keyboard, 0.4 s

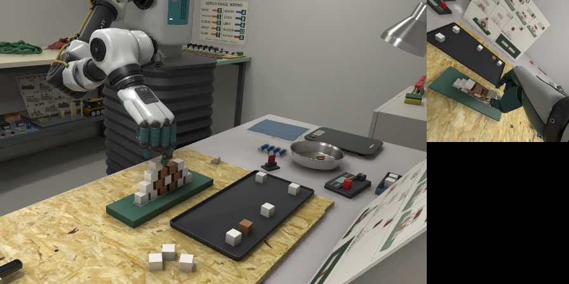R -96 279 655, 0 100 -1, 80 0 -61, 16, tips 15 25 125, 15 69 126, 6 44 70, -10 41 63, -22 39 58. Base. Camera 399, 2 35 94, 100 -6 0

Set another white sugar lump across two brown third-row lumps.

> d74 r5 s9 e2 x1 middle 1 0 2 ring 0 -1 1 little -1 1 0
